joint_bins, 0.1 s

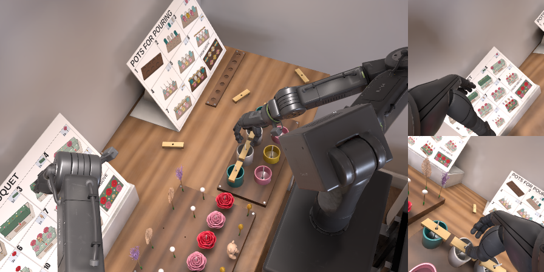R joints 86 113 -114 141 48 -34 48, 324 -341 917, 3 19 -98, 100 0 3, 23, tips 12 21 105, 20 57 105, 5 57 105, -8 34 51, -18 35 46. L joints 139 35 -120 100 100 -62 51, 541 118 1212, 0 0 -100, -99 17 0, 81, tips 13 10 103, 18 -89 104, 3 -90 105, -11 -90 102, -24 -88 86. Torso joints 735. Base. Camera 85 394 1993, 27 -53 -81, -91 -41 -4

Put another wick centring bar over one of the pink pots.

129 128 127 128 128 128 127 74 128 128 128 128 128 128 128 128 128 128 128 129 128 128 128 128 128 128 128 128 128 128 255 128 128 128 128 128 128 128 128 128 128 128 128 128 128 128 128 128 128 128
